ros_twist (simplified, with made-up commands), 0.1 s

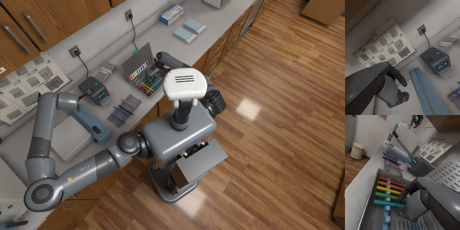R 617 -139 30, -5 19 -98, 8 98 19, 3, tips 17 32 123, 25 61 125, 6 43 72, -13 40 65. L 458 368 313, 0 0 -100, -90 -43 0, 5, tips 16 -31 123, 25 -61 125, 6 -44 75, -13 -40 67. Base. Camera -150 187 1121, 36 -26 -90, -52 -85 4

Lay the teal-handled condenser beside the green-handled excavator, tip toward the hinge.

right_twist: {linear: {x: -0.006, y: 0.013, z: 0.070}, angular: {x: 0.00, y: 0.00, z: 0.00}}
right_gripper: {position: 0.004}
right_thumb: {thumb_x: 0.000, thumb_y: 0.000, thumb_z: 0.000}
right_index: {index_x: 0.000, index_y: 0.000, index_z: 0.000}
right_middle: {middle_x: 0.000, middle_y: -0.006, middle_z: 0.029}
right_ring: {ring_x: 0.002, ring_y: 0.005, ring_z: 0.020}
left_twist: {linear: {x: 0.000, y: 0.000, z: 0.000}, angular: {x: 0.00, y: 0.00, z: 0.00}}
left_gripper: {position: 0.005}
left_thumb: {thumb_x: 0.000, thumb_y: 0.000, thumb_z: 0.000}
left_index: {index_x: 0.000, index_y: 0.000, index_z: 0.000}
left_middle: {middle_x: 0.000, middle_y: 0.000, middle_z: 0.000}
left_ring: {ring_x: 0.000, ring_y: 0.000, ring_z: 0.000}
cmd_vel: {linear: {x: 0.000, y: 0.000}, angular: {z: 0.00}}
